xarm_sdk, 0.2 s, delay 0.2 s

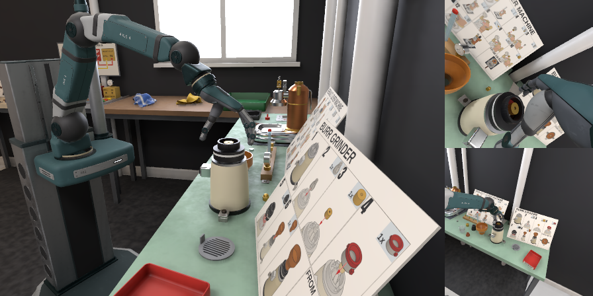R 662 127 992, 10 -19 -98, 89 46 0, 96, tips 15 -20 119, 21 106 124, 4 107 125. Base. Camera 1123 -459 1225, -60 73 -33, 78 63 -2
arm.set_servo_cartesian([662.4, 127.0, 991.7, -180.0, 12.1, 117.2])
arm.set_gripper_position(850)
arm.move_thumb(15.2, -20.1, 118.6)
arm.move_index(21.1, 105.7, 123.9)
arm.move_middle(4.0, 106.6, 124.8)
base.move(0.0, 0.0, 0.0)

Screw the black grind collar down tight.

arm.set_servo_cartesian([662.8, 127.3, 987.1, -179.9, 12.3, 117.5])
arm.set_gripper_position(719)
arm.move_thumb(15.2, -4.4, 124.7)
arm.move_index(21.1, 87.7, 125.8)
arm.move_middle(4.0, 87.6, 125.5)
base.move(-0.1, 0.0, 0.0)
